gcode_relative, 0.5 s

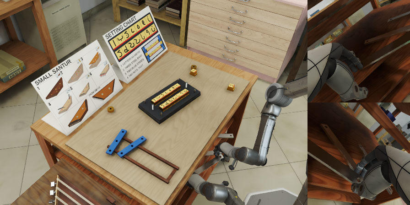R 467 -69 494, 15 -15 -98, 92 -33 19, 22, tips 16 34 133, 25 72 135, 6 71 135, -11 46 60. L 502 166 492, 17 -14 -98, -94 28 -20, 47, tips 13 -19 134, 25 -82 135, 7 -82 135, -11 -43 71. Base. Camera 222 919 1843, 41 -59 -70, -82 -57 0

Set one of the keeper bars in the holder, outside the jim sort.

T1 G91 G1 X0.6 Y-6.0 Z0.4 A-0.2 B-0.8 C2.1 S7.1
T2 G91 G1 X4.6 Y-12.6 Z-2.4 A0.0 B0.0 C0.0 S47.1
